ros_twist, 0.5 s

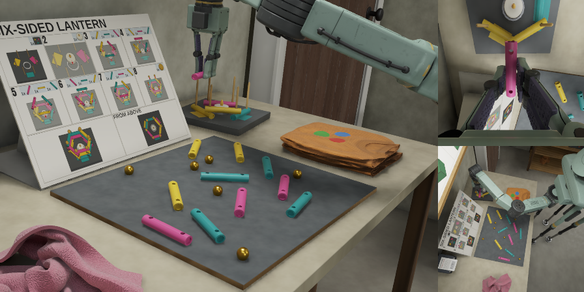R 792 -123 146, -1 0 -100, -99 12 1, 16. Base. Camera 312 1091 415, 31 -89 -33, -93 -36 8

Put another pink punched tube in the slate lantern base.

twist: {linear: {x: 0.070, y: -0.179, z: -0.014}, angular: {x: 0.00, y: 0.00, z: 0.03}}
gripper: {position: 0.013}
cmd_vel: {linear: {x: 0.000, y: 0.000}, angular: {z: 0.000}}
